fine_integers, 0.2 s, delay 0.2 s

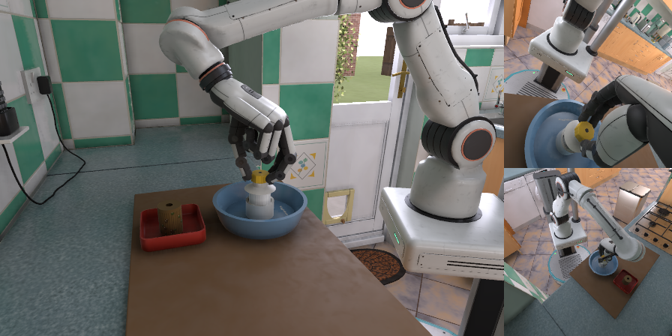R 498 180 122, 0 -1 -100, -100 10 0, 25, tips 11 43 175, 35 88 177, 9 91 177, -15 61 79, -31 59 72. Base. Camera 417 819 375, 14 -92 -36, -99 -15 0
49812,17969,12183,21085,-23219,98,2521,1069,4306,17477,3451,8819,17691,898,9095,17746,-1462,6097,7928,-3123,5937,7220,0,0,0

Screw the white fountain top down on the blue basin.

49775,17873,12788,20717,-23510,73,2765,1059,4203,17479,3456,8921,17694,888,9252,17750,-1498,6148,7887,-3033,5887,7217,-5,-5,0
